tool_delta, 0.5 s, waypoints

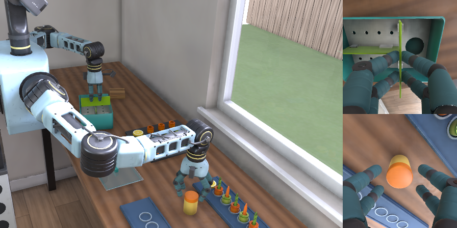R 113 775 943, 0 100 0, 96 0 -27, 52, tips 19 -34 131, 19 34 131, -19 34 131, -19 -34 131. L -295 732 1506, 0 100 1, 23 1 -97, 0, tips 18 7 130, 19 -6 130, -19 -6 131, -19 7 131. Base. Camera 856, 3 47 88, 100 -6 0

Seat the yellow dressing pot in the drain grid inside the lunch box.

R498500519500500500483t500509500i500491500m500491500r500509500 L498501538499500500500t500482490i500527482m500530480r500470480 B501501500
